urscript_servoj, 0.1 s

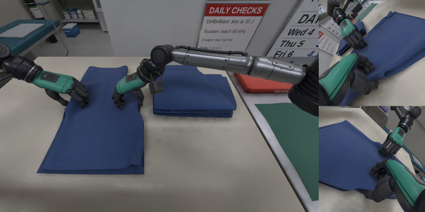R joints 101 22 -93 90 107 -48 -31, 492 107 18, 0 7 -100, -1 100 7, 45, tips 15 17 124, 21 78 126, 4 77 126, -12 77 121, -28 80 109. L joints 81 73 -70 90 124 -78 -78, 496 309 16, 1 -8 -100, -1 100 -8, 31, tips 16 -27 123, 21 -72 124, 4 -74 125, -12 -76 122, -28 -78 109. Torso joints 159. Base. Head 0 36. Camera 187 1 375, 65 0 -76, 0 -100 0
servoj([1.7553, 0.3838, -1.6283, 1.5648, 1.8732, -0.8444, -0.5439]) # right
rq_move(135) # right
set_thumb([0.015, 0.017, 0.124]) # right
set_index([0.021, 0.078, 0.126]) # right
set_middle([0.004, 0.077, 0.126]) # right
set_ring([-0.012, 0.077, 0.121]) # right
set_little([-0.028, 0.080, 0.109]) # right
servoj([1.4106, 1.2684, -1.2140, 1.5704, 2.1620, -1.3532, -1.3693]) # left
rq_move(173) # left
set_thumb([0.016, -0.027, 0.123]) # left
set_index([0.021, -0.072, 0.124]) # left
set_middle([0.004, -0.074, 0.125]) # left
set_ring([-0.012, -0.076, 0.122]) # left
set_little([-0.028, -0.078, 0.109]) # left
set_torso([0.159])
set_base([0.000, 0.000, 0.0000])
set_head([0.0011, 0.6293])

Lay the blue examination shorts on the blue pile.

servoj([1.7492, 0.3803, -1.6310, 1.5594, 1.8711, -0.8420, -0.5473]) # right
rq_move(117) # right
set_thumb([0.015, 0.011, 0.125]) # right
set_index([0.021, 0.076, 0.126]) # right
set_middle([0.004, 0.076, 0.125]) # right
set_ring([-0.012, 0.075, 0.121]) # right
set_little([-0.028, 0.078, 0.109]) # right
servoj([1.4123, 1.2635, -1.2136, 1.5720, 2.1585, -1.3517, -1.3631]) # left
rq_move(139) # left
set_thumb([0.015, -0.018, 0.124]) # left
set_index([0.021, -0.077, 0.126]) # left
set_middle([0.004, -0.075, 0.125]) # left
set_ring([-0.012, -0.075, 0.122]) # left
set_little([-0.027, -0.077, 0.109]) # left
set_base([0.000, 0.000, -0.0004])
set_head([-0.0002, 0.6293])
